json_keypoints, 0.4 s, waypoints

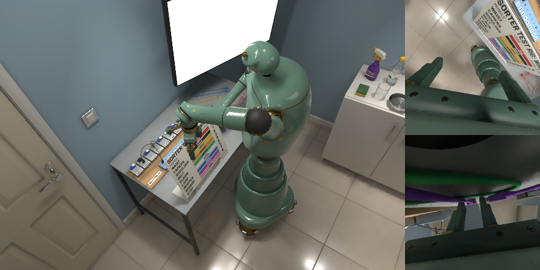R 335 -168 15, 40 77 -50, -89 46 0, 28. L 377 288 500, 0 0 -100, 0 -100 0, 110. Base. Camera 222 1044 1487, 9 -64 -77, -100 -3 -10
{"right": {"points": [287.8, -260.5, 74.3, 356.4, -178.7, 14.6, 314.1, -157.0, 14.6]}, "left": {"points": [377.6, 287.8, 619.8, 377.4, 222.9, 499.8, 377.4, 352.9, 499.8]}, "base": [0.0, 0.0, 0.000]}

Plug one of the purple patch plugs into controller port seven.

{"right": {"points": [287.8, -260.7, 72.0, 343.6, -173.0, 11.4, 325.8, -163.9, 11.4]}, "left": {"points": [378.5, 287.6, 619.6, 378.2, 222.6, 499.5, 378.2, 352.6, 499.6]}}
